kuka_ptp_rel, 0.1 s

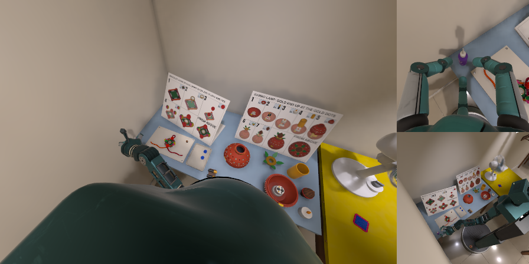R joints -72 7 106 31 -45 109, 228 512 843, 38 63 -68, 57 -74 -37, 46, tips 0 -32 152, 27 15 153, -27 15 153. Torso joints 605. Base. Camera 91 34 1487, 48 27 -84, 48 -87 0

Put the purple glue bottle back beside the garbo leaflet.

PTP_REL {A1 0.10, A2 0.17, A3 -0.79, A4 0.43, A5 0.47, A6 -0.56}
GRIP(45.8)
